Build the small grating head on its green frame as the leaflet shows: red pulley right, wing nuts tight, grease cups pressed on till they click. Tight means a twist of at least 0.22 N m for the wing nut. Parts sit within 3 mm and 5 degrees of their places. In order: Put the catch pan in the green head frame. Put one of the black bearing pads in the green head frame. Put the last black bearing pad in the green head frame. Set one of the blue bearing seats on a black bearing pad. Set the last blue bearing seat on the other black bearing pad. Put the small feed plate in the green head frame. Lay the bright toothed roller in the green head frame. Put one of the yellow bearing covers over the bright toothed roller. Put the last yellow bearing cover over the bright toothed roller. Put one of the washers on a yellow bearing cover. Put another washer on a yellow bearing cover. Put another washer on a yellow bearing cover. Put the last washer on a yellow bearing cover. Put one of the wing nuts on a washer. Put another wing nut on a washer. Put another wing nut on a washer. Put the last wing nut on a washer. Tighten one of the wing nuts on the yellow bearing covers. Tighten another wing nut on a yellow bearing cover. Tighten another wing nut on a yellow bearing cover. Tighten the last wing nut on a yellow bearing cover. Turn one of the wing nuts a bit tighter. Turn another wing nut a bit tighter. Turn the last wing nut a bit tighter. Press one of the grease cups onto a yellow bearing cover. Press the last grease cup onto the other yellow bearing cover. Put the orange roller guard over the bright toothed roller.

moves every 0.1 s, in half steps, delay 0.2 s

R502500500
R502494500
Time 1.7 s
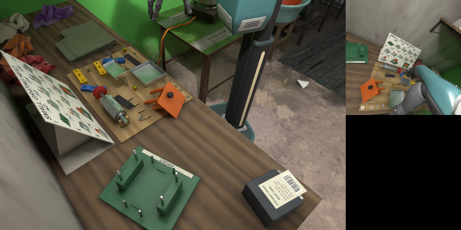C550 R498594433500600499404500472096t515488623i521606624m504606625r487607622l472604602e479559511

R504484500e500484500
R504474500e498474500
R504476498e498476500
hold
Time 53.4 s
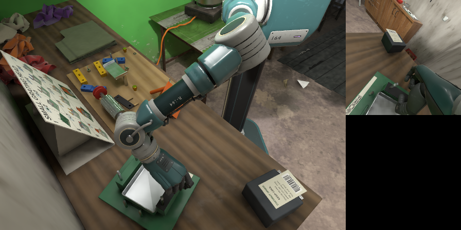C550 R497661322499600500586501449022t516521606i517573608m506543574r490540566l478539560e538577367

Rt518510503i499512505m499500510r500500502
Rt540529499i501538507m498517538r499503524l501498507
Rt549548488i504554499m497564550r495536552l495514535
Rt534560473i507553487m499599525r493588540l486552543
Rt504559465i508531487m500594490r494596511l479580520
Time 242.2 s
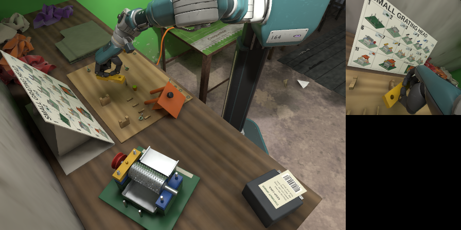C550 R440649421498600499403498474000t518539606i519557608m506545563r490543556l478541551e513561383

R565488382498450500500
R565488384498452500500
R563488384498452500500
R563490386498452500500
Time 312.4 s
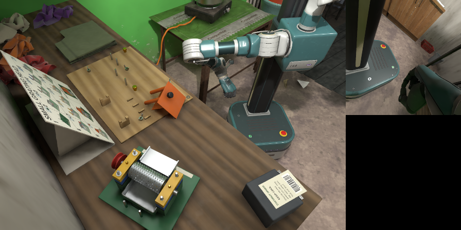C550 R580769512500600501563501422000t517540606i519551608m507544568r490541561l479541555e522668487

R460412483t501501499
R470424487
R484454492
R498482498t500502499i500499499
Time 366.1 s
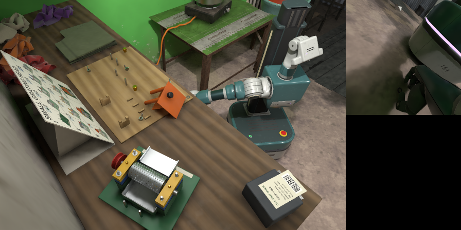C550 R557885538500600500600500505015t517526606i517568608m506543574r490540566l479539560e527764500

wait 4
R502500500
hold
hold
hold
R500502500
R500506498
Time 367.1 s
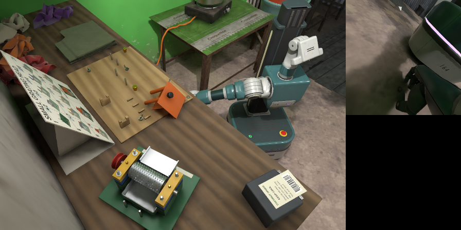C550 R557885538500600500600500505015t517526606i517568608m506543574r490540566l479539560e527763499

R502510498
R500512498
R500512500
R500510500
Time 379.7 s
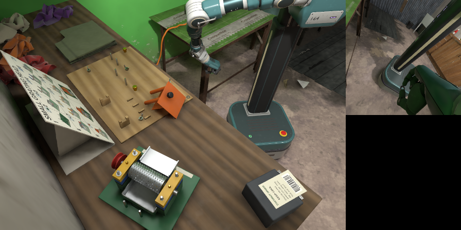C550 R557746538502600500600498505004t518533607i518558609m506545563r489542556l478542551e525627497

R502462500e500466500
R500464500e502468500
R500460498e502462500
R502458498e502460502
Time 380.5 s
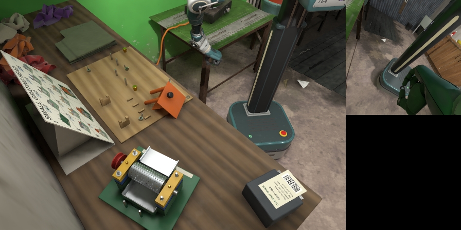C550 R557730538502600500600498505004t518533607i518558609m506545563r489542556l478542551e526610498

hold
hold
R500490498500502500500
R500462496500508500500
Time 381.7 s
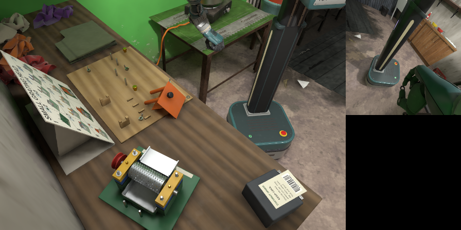C550 R553696528501600501593499462004t518533607i518558608m506545563r490543556l478542551e522586487

R478392429498556500500
R476396429498554500500
R478402429500552500500
R478410431500550500500
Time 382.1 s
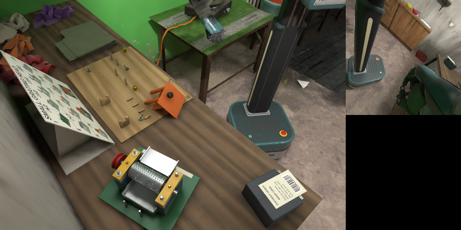C550 R548673514501600500570500429004t518533607i518558608m506545563r490543556l478542551e525570474

R480416434498544500500
R480424440498526500500
R485436448
R491462468
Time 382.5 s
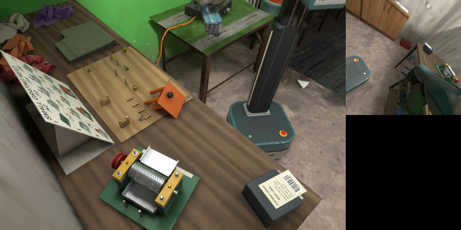C550 R544654499500600500543500410004t518533607i518558608m506545563r490543556l478542551e532555461

hold
hold
R502500502
hold
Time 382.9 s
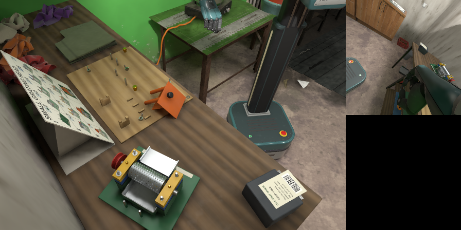C550 R542647493501600500541500409004t518533607i518558608m506545563r490543556l478542551e539548454

B503496500
B507489500
B513481500
B518473500
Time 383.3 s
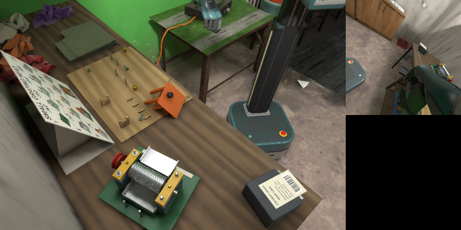C550 R541647493500600500541500409004t518533607i518558608m506545563r490543556l478542551e539548454

B523466500
B526461500
B529458500
B531456500
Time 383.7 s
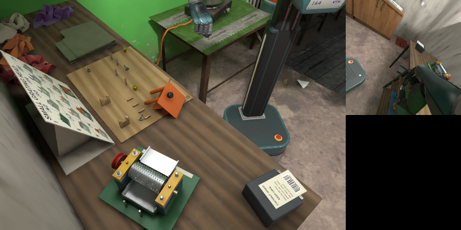C550 R529647484501600500541500409004t518533607i518558608m506545563r490543556l478542551e528548446

B532454500
B531454500
B530456500
B528459500
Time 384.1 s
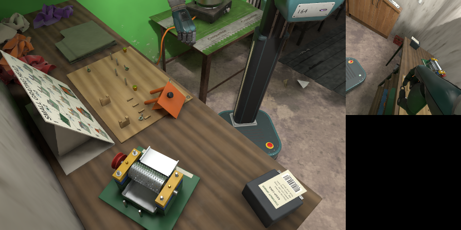C550 R511647469501600500542500409004t518533607i518558608m506545563r490543556l478542551e511548432

B525463499
B521468500
B517474500
B513482500
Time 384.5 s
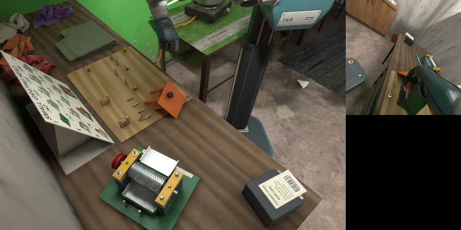C550 R495647456501600500541500409004t518533607i518558608m506545563r490543556l478542551e494548418

B507490500
hold
hold
hold
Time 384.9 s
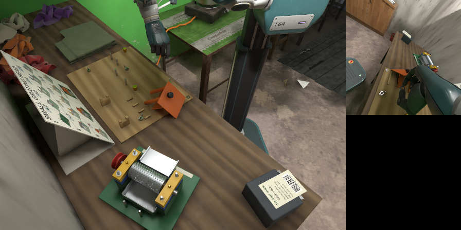C550 R488647450501600500542500409004t518533607i518558608m506545563r490543556l478542551e486548412

hold
hold
hold
Ri501495498
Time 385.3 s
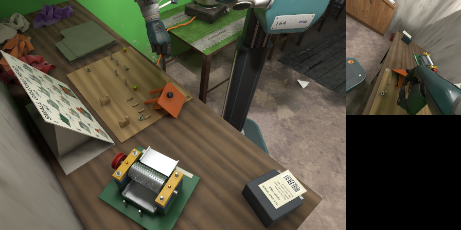C550 R488647451501600500541500409004t518533607i518558608m506545563r490543556l478542551e486548412

hold
hold
R502490500
R502480500
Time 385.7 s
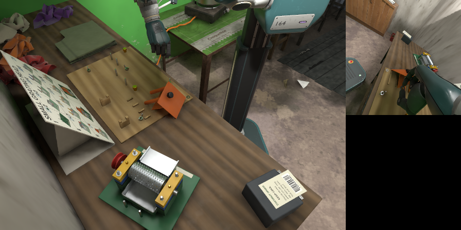C550 R488647451501600500541500409004t518533607i518558608m506545563r490543556l478542551e486548412

R502474500
R502472492500498500500
R503470460500496500500
R504470424500492500500
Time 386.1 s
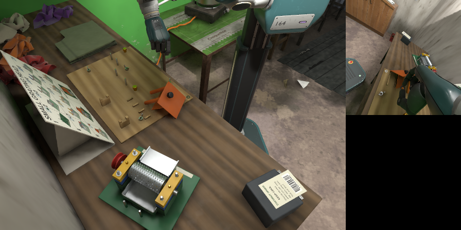C550 R488643450501600500542500409004t518533607i518558608m506545563r490543556l478542551e487546410

R505478392500488500500
R503490374500488500500
R503498370498486500500
R503502370498484500500
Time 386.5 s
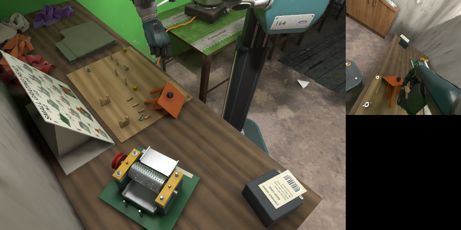C550 R489638432500600500548500412004t518533607i518558608m506545563r490543556l478542551e499539401

R503506372498484500500
R503508372498482500500
R501508372498482500500
R501508370498482502500
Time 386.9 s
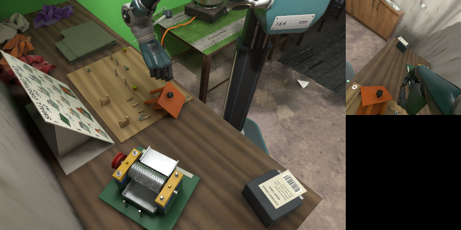C550 R489639404501600501558500418004t518533607i518558608m506545563r490543556l478542551e517535389

R503510370498482502500
R503510370496482500500
R501512372496482500500
R499512372498482500500
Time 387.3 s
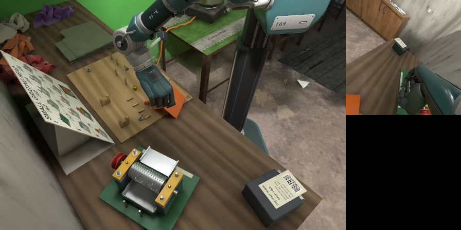C550 R490641375500600501569500427004t518533607i518558608m506545563r490543556l478542551e527538382

R499514370498482500500
R501514370496482502500
R501514372496484502500
R499516374498486500500
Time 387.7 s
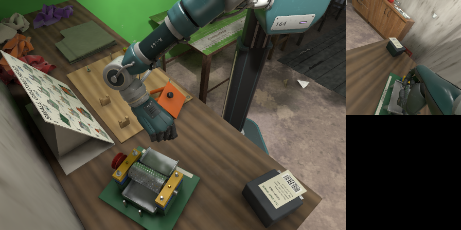C550 R490644347501600500578500437004t518533607i518558608m506545563r490543556l478542551e530546376

R497520380498488500500e475594477
R495524388496490502500e475610479
R498534416496492502500e472606489
R501546450498494500500e472598499
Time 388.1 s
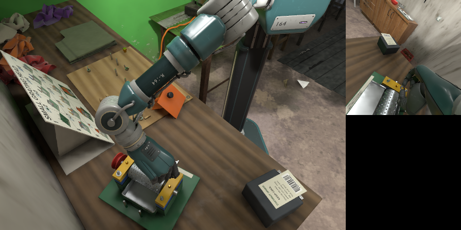C550 R490648320501600500584500446004t518533607i518558608m506545563r490543556l478542551e528562370

R497534478e478566505
R498514496e484534502
hold
Rt500503498i500497498
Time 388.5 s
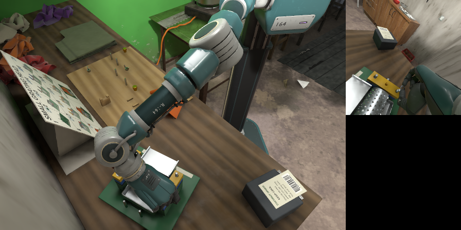C550 R490656309501600500586499449004t518533607i518558608m506545563r490543556l478542551e524580369

Rt500502498m500499502r500499501l501499501
Rm500499503r500499503l501499502
Rm500499504l501499503
R500498506
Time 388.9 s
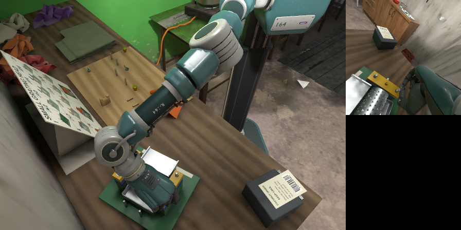C550 R490656309501600499586499449004t518533607i518558608m506545564r490542557l478541552e524580369

hold
hold
hold
R504504506498500500500m500500501r500499501
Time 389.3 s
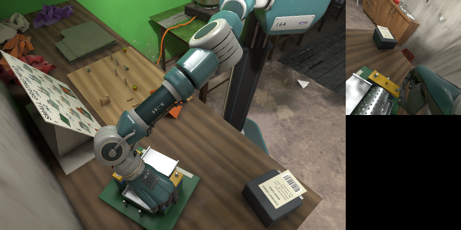C550 R490656309501600499586499449003t518533606i518558608m506544567r490542559l479541554e524580369

R506510508
R504512506
R502510504
R502506504
R502506504
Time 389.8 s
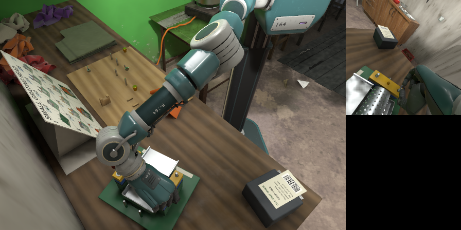C550 R490658310501600499586499449003t518533606i518558608m506544568r490541560l479541554e525581368

hold
R502502502
hold
R504500504
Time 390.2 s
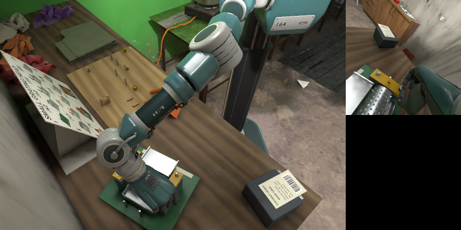C550 R490660310501600499586499449003t518533606i518559608m506544568r490541560l479541554e524582369

hold
hold
hold
R502502502
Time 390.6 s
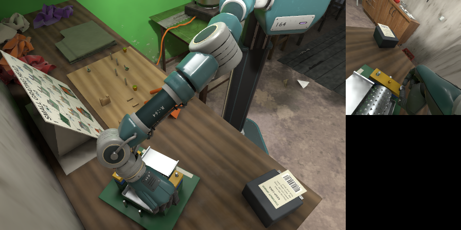C550 R490660310501600499586499449003t517533606i518559608m506544568r490541560l479541554e524582369

R500506502i501496498
R500510502m500500499r500501499
R502510502t500501499i501497498
R502508504m500500501
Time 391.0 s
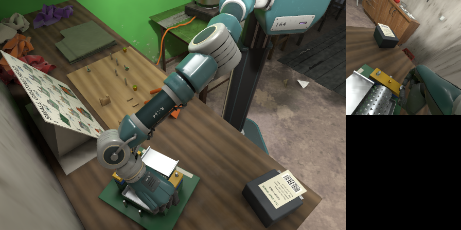C550 R490661310501600499586499449003t518533606i518559608m506544568r490541560l479541554e524583369

R502504504m500500501r500500501
R502502504
R502502504
R502502504
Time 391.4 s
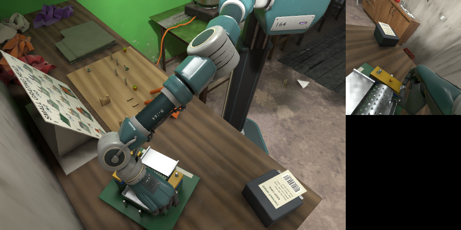C550 R490663310501600499586499449003t518533606i519559608m506544568r490542560l479541554e523585369

R502502504
hold
R502498504
Rt500502499i500496499m500500499r500500499
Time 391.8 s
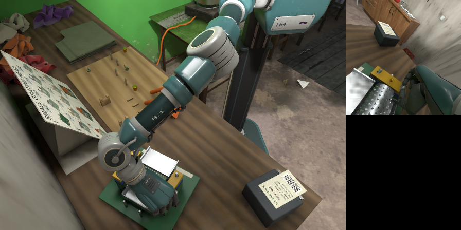C550 R490664310501600498586499449003t518533606i519559608m506544568r490542561l479541554e523585369

Rl500500499
Rm500500498r500500498
hold
hold
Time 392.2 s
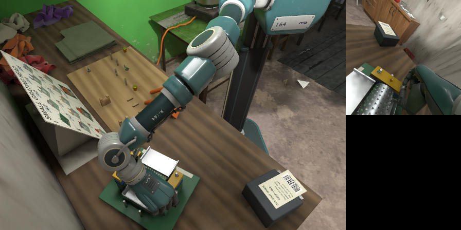C550 R490664310501600499586499449003t518533607i518558608m507544567r490542560l479541554e523585369

hold
Rt500501499i500498499
Rt500499500i500501500
hold
Rt500498500i500502500
Rt500497500i499503500
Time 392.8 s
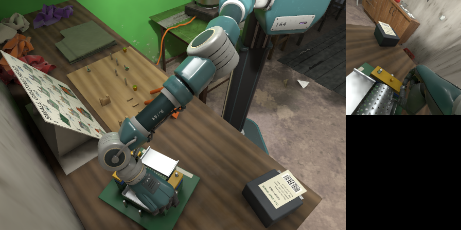C550 R490664310501600499586499449004t518533606i518559608m507544566r490542559l478541553e523585369

Rt500496500i499505500
Rt500496500i499505500
R504498502t500498500i499505500
Ri499503501
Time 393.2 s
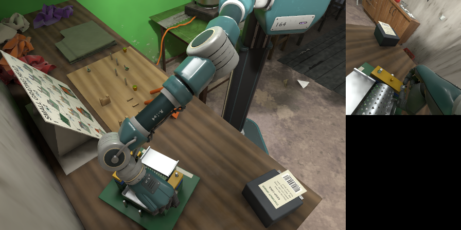C550 R489664310501600499586499449009t518529606i518562607m507544566r490542559l478541553e523585369

Rt500501500
R502492504m500500502r500500501l500500501
R502486504
R504472504i500499499m500500504r500499503l500499502
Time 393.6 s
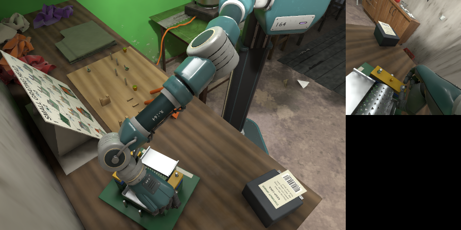C550 R490664310501600499586499449012t518528606i517566608m507544566r490542559l478541553e523585369

R504460504m500500505r500498503l501499504
R504466504m500500505r500498503
R502484504r500499503l501499504
Rm500500502l500500502
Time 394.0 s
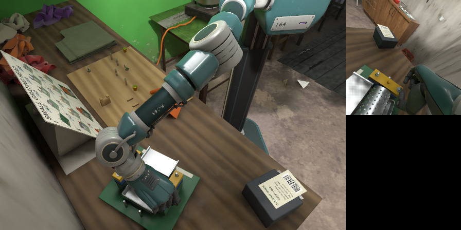C550 R490657310501600498586499449011t518529606i517565608m507544571r490540562l479540556e524581369

R502498502r500500502
Rm500500501l500500501
Rr500501501
Rr500501501
R504496504
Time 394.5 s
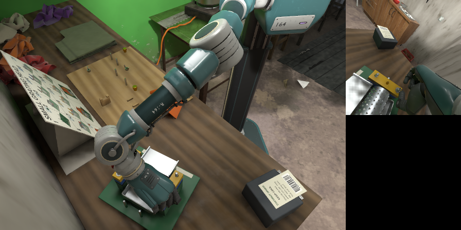C550 R490657310501600499586499449011t518529606i517565607m507544574r490539565l479539559e525580369

hold
R504498502
hold
hold
R509478532500486500500t500497500i500502500
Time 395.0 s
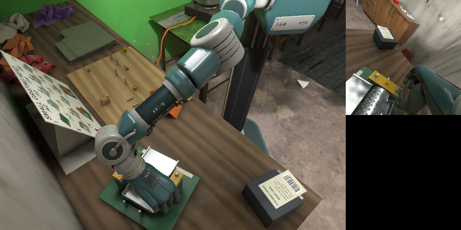C550 R490656310501600499586499449011t518529606i517565607m507544574r490540566l479539560e525580368

R516460562500472500500
R522466595500456500500
R527486623500444500500
R527500631500436500500
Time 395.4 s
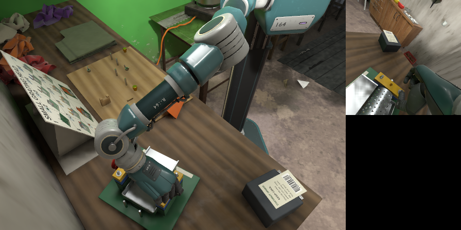C550 R491653315501600498591499458014t518527606i517567608m507544574r490540566l479539560e528575368

R527506625502434500500t499500500e534482495
R527510619504432498500e526478499
R527510615502432498500e534486497
R525512611502432500500e546502493
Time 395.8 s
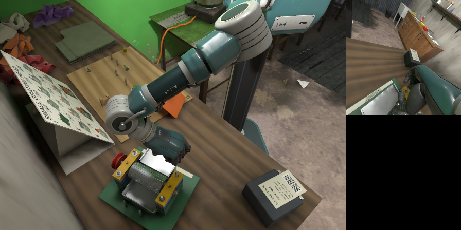C550 R496652341500600498600500501015t518526606i517567608m507544574r490540566l479539560e538568366

R525514607502432500500e554502495
R525516605502432500500
R523516605502432500500
R523516607502432502500e556492503
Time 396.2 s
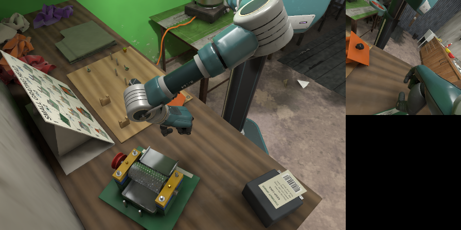C550 R501655365501600499587500548015t517526606i517567608m507544574r490540566l479539560e548566366

R525518609502432502500e538464511
R525518611502432500500e518448516
R523520613504432500500e502444518
R523524617502432502500e482446518
